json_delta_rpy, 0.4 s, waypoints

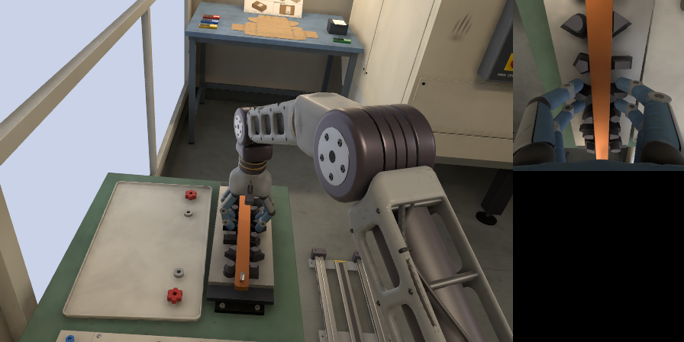R 523 -673 883, 0 1 -100, 100 -2 0, 47, tips 18 -29 146, 18 33 146, -18 33 146, -18 -30 146. Base. Camera 573 57 1518, -7 -83 -56, -100 2 10

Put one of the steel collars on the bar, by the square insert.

{"arm": {"position": {"x": 0.0, "y": 0.0, "z": 5.9}, "grip": 0.35, "thumb": {"thumb_x": 0.0, "thumb_y": -0.6, "thumb_z": -0.2}, "index": {"index_x": 0.0, "index_y": -3.0, "index_z": 0.0}, "middle": {"middle_x": 0.0, "middle_y": -3.0, "middle_z": 0.0}, "ring": {"ring_x": 0.0, "ring_y": -0.6, "ring_z": -0.1}}}
